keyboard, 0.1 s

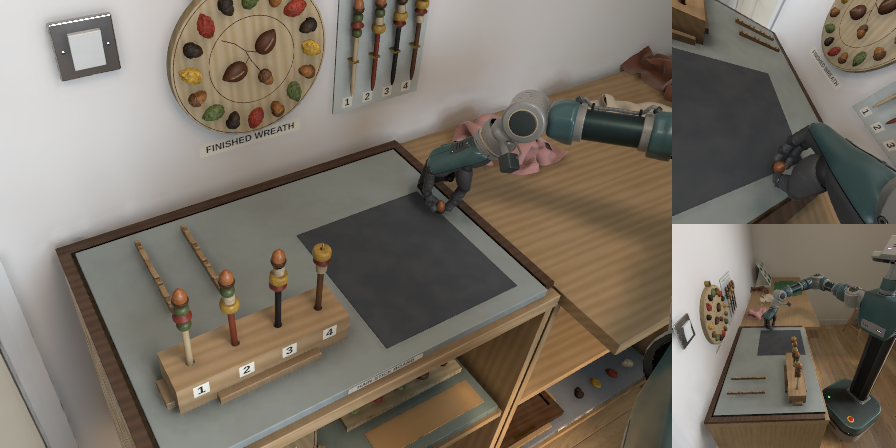R 229 742 889, 0 100 0, -97 0 23, 10, tips 15 34 124, 25 60 126, 6 58 125, -10 41 58, -22 41 53. Base. Camera 785, 3 67 74, 100 -5 0

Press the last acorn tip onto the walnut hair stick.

> a6 r13 s7 x10 ring 0 1 -1
